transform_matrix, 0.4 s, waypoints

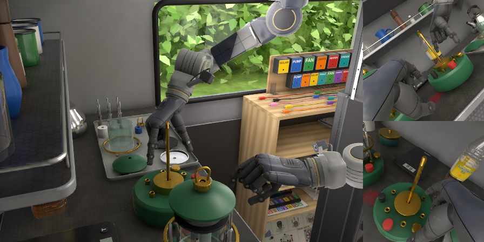R 544 -88 118, -2 30 -95, 100 6 0, 69, tips 15 -10 124, 16 103 124, 6 44 73, -10 40 63, -22 40 57. L 459 89 88, 52 -37 -77, -63 44 -64, 29, tips 15 -16 124, 15 -77 125, 6 -44 74, -10 -40 66, -21 -39 59. Base. Camera 858 524 503, -45 -80 -40, -87 50 0
right matrix: -0.060 0.998 -0.019 0.544 0.950 0.063 0.305 -0.088 0.305 0.000 -0.952 0.118; gripper: 0.069; thumb: 0.015 -0.010 0.124; index: 0.016 0.103 0.124; middle: 0.006 0.044 0.073; ring: -0.010 0.040 0.063; little: -0.022 0.040 0.057
left matrix: -0.576 -0.626 0.525 0.459 -0.817 0.440 -0.372 0.089 0.002 -0.643 -0.766 0.088; gripper: 0.029; thumb: 0.015 -0.016 0.124; index: 0.015 -0.077 0.125; middle: 0.006 -0.044 0.074; ring: -0.010 -0.040 0.066; little: -0.021 -0.039 0.059
base: 0.000 0.000 0.000

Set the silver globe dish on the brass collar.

right matrix: -0.456 0.877 -0.149 0.466 0.834 0.480 0.272 -0.213 0.310 0.000 -0.951 0.087; gripper: 0.068; index: 0.016 0.104 0.125; ring: -0.010 0.040 0.066; little: -0.021 0.039 0.059
left matrix: -0.576 -0.626 0.525 0.459 -0.817 0.441 -0.371 0.088 0.000 -0.643 -0.766 0.088; thumb: 0.015 -0.017 0.124; little: -0.021 -0.039 0.060
